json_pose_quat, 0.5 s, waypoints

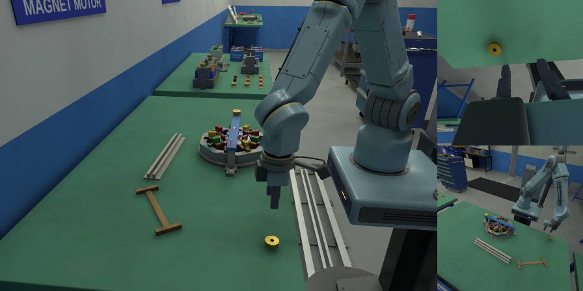R 391 328 91, -1 0 -100, 12 -99 0, 41. Base. Camera 450 920 498, 9 -90 -43, -99 -10 1
{"arm": {"position": [0.391, 0.328, 0.091], "rotation": [0.000, -0.998, -0.061, 0.004], "gripper": 0.041}, "base": [0.000, 0.000, 0.000]}

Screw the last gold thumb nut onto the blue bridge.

{"arm": {"position": [0.382, 0.377, 0.034], "rotation": [0.001, -0.969, -0.248, 0.002]}}
